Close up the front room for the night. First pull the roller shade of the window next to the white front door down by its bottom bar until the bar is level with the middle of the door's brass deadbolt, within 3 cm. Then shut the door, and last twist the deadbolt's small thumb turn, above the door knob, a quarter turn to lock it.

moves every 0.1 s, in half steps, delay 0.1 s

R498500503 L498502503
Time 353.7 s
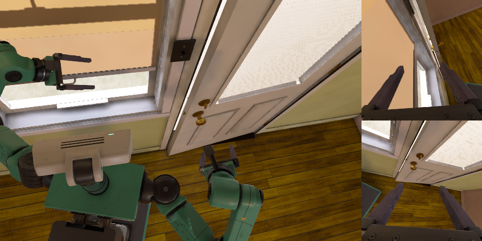C567 R553703307519576563590461519080e550716228 L449706371577555532518528406080e363729330

R499502512 L498500499498496499500
R499506526502498504500 L499500497497488498500
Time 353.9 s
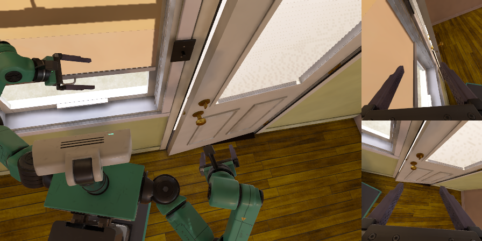C567 R553703307519576563590462519080e550716228 L449706371577555532519528406080e363729329

R502512544503494507500 L496500495494478498500
R505520561503492509500 L494502491494470498500
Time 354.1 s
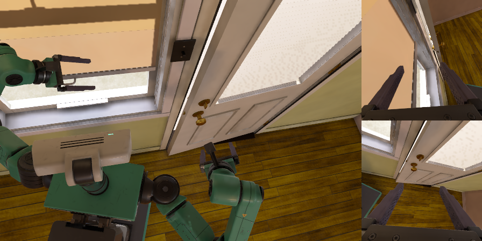C567 R553704311516575564591464521080e552716230 L449706370575556537527526407080e362727328

R507524569505492511500 L489502491492466497500
R504526570505492511500 L485506490491464496500
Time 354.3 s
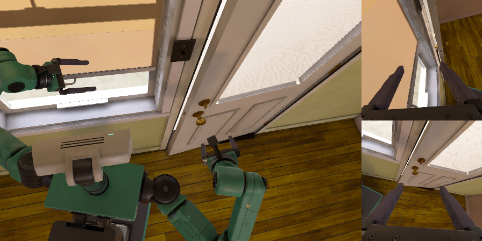C567 R554707319511575565592467523080e555715232 L448706369570556545538524411080e360725325

R504530570505492511500 L480508494491464496500
R503532567505490511500 L476510496489464498500
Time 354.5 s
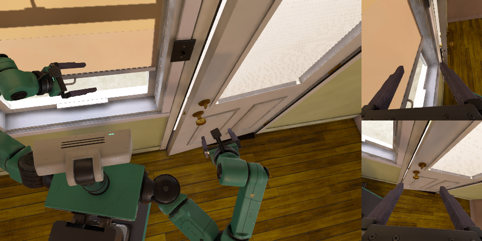C567 R555710326505574567592471525080e557715235 L447707368564556552550520416080e358723322

R507536565505490511500 L477512499489466498500
R508538563505492511500 L477514502491466496500
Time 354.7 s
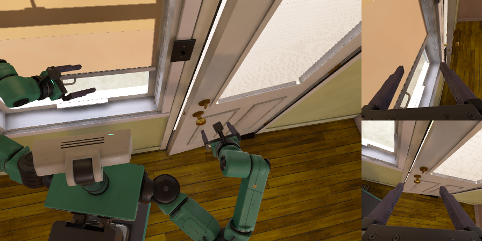C567 R556714332500573568592474528080e559716237 L444708367558558558561516423080e357721321

R509542562505492511500 L473514504492464497500
R508544560507492512500 L473512504491464499500
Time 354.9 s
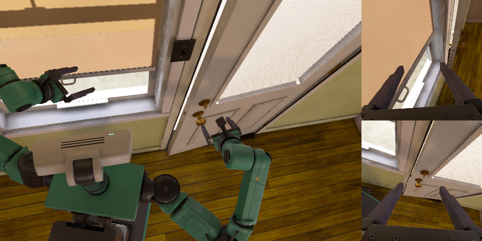C567 R557719339495572569592478531080e561716239 L442709367550559563571514431080e357720320

R510546557507492512500 L473512504489464498500
R511548555505492511500 L475514505491464496500
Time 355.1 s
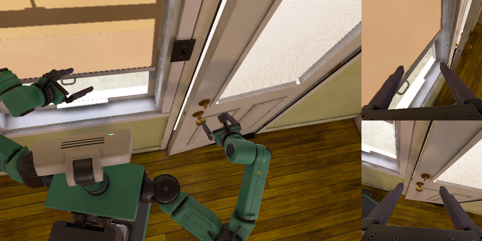C567 R558723344489570570592481533080e562717240 L439710367542561567580511441080e358719322

R512552551505492511500 L474514507492464497500
R511554548505492511500 L472514505491464499500
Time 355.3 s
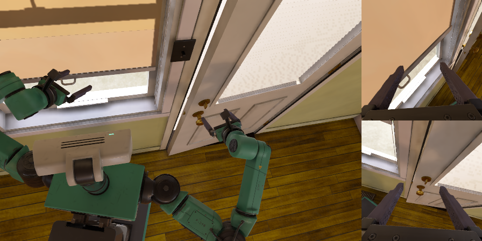C567 R559729350484569571592485536080e563717242 L437712368534562571587508452080e359718324

R512554544505492511500 L472514505489464498500
R511556541505492511500 L474514507489464498500
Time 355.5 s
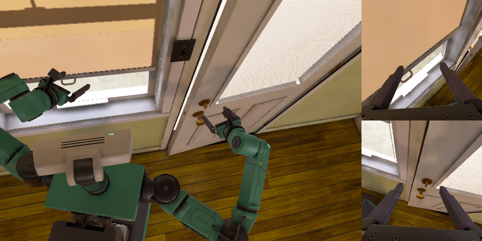C567 R561735354479567571591488539080e565718244 L434713368525565572593506463080e361717327

R512560539505492511500 L474514507489464498500e516478523
R512562537505492511500 L473514504492464497500e513474513
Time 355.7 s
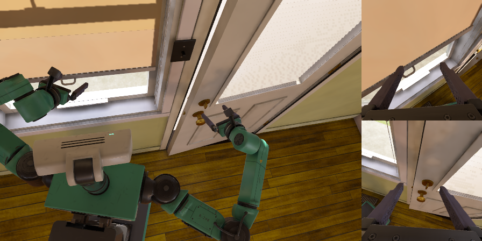C567 R562741358474565572591491541080e566719247 L432714369516567572597503476080e363715330

R512562532505492511500 L473512504492464497500e513474513
R512562529505492511500 L473512504489464498500e515476517
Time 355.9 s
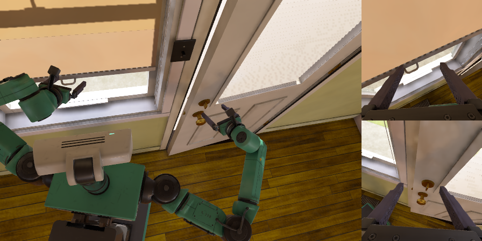C567 R564748362469562572589494544080e567720249 L429716369507569572599502489080e364712331

R513560528505494511500 L475512505489466498500e511472509
R513558523505494511500 L478514504492468497500e507468500
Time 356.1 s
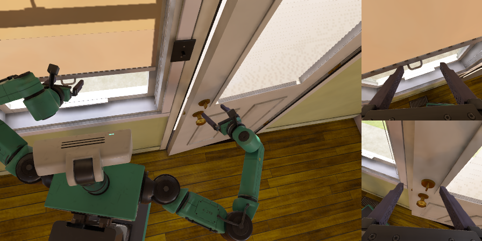C567 R565755365464559572588497547080e569721252 L427717369498572570600501502080e365709331

R511548517504494508500 L481510504494474498500e503468495
R505534511502496504500 L484506502494480498500e502472494
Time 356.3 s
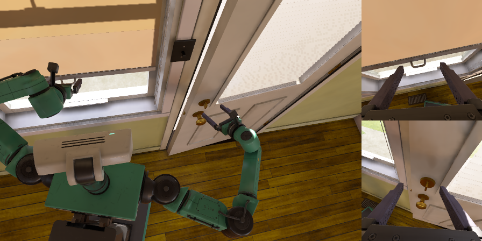C567 R567760367460557572587499549080e570722254 L425718369492573568599500512080e365706331

R500520507501498503500 L487504501497488498500
hold
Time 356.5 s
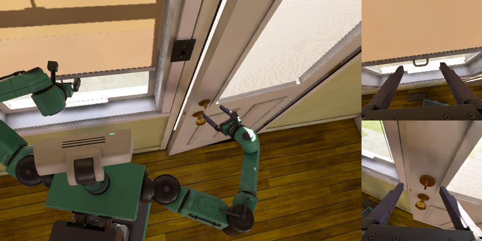C567 R567763367459556572587500550080e570723256 L424718369489574566599500517080e365704330

hold
hold
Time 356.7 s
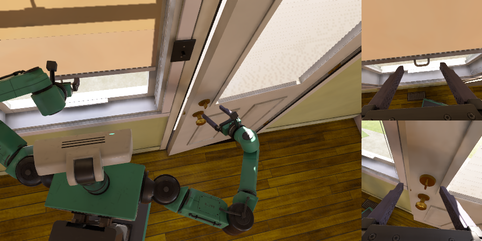C567 R567763367459556572587500550080e570723256 L424718369489574566598499517080e365704330

hold
hold
hold
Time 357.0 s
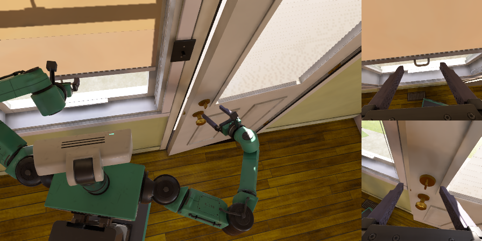C567 R567763367459556572587500550080e570723256 L424718369489574566599500517080e365704330

R496500502 L498502503
hold
L496502502
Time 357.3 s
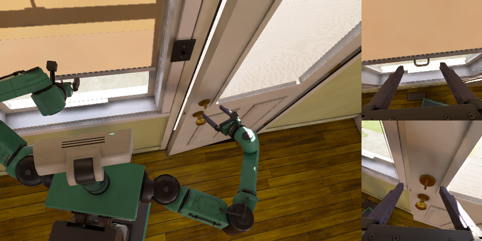C567 R567763367459556572587500550080e570723256 L424719370489574566599500517080e365704330

hold
hold
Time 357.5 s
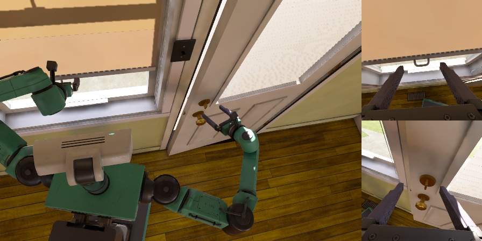C567 R567763367459556572587500550080e570723256 L424719370489574566599500517080e365704330

L497516508502500501490e498498496
L496534514e491504489
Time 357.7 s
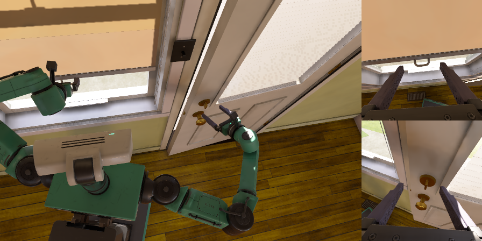C567 R567763367459556572587500550080e570722256 L424719370489574566599500517080e364704329

L493548517502498501500e489510488
L493556522503498499500
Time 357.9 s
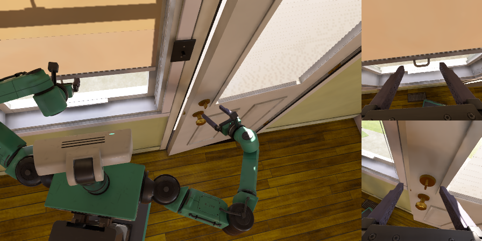C567 R567763367459556572587500550080e570723256 L424723371488574567598500517070e363706328

L492556526504498501500
L492556526
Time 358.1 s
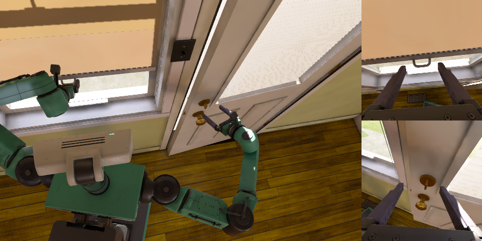C567 R567763367459556572587500550080e570723256 L423729374487573568598500518070e362708326

L494550527503498499500
L493542529503498499500
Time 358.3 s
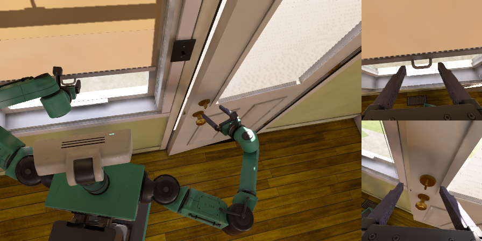C567 R567763367459556572587500550080e570723256 L422735376487572568598500519070e361710326

L493530524
L493518517502500501500
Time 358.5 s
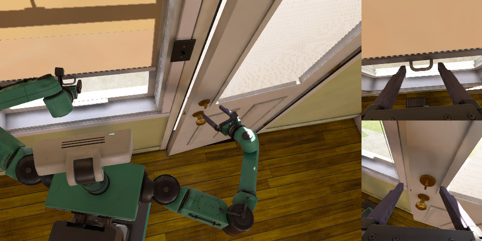C567 R567763367459556572587500550080e570723256 L422739379486571569598500520070e360711326

L494508508
L498504503
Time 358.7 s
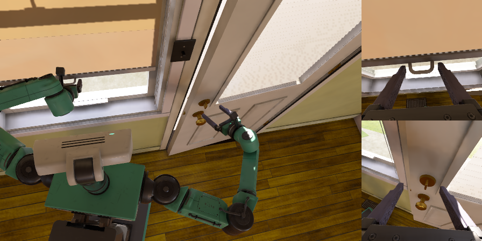C567 R567763367459556572587500550080e570723256 L421741381486571569598501520070e360712325

hold
L499500502500500500460
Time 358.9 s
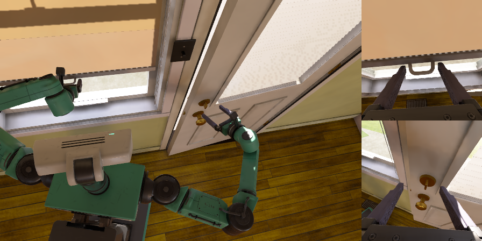C567 R567763367459556572587500550080e570723256 L422741381486571569598501520070e360712326

L496500502500500500460
L496500502500500500460
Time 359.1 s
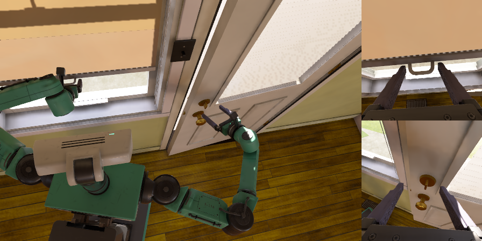C567 R567763367459556572587500550080e570723256 L421741381485571569598501520065e360712326

L497500501500500500460
L497500501500500500490
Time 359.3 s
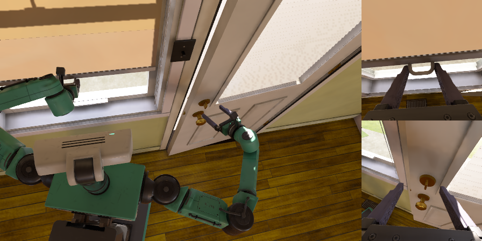C567 R567763367459556572587500550080e570723256 L421741381486571569598501520055e360712325

L497500501500500500490
R497498501 L497504501500500500490
L497516501
L497534501
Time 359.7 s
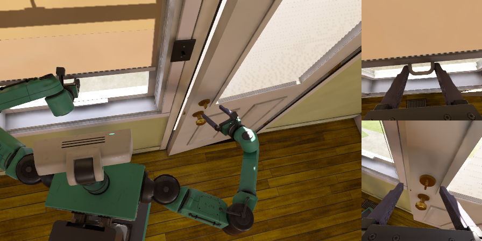C567 R567763367459556572587500550080e570723256 L421741381486570569598501520055e360712325

L497558501
L497580501498500499500
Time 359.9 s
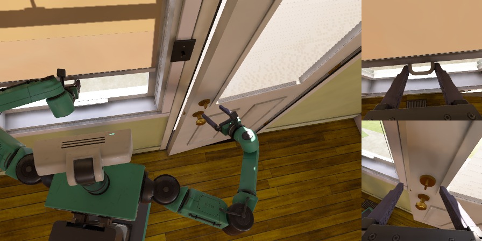C567 R567763367459556572587500550080e570723256 L421745381485570570598501520055e360714325

L497590501
R498500503 L497592501
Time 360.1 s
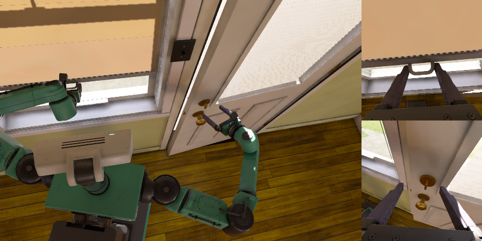C567 R567763367459556572587500550080e570723256 L421754381485570570598500520055e359716324

L497592501
L497592501
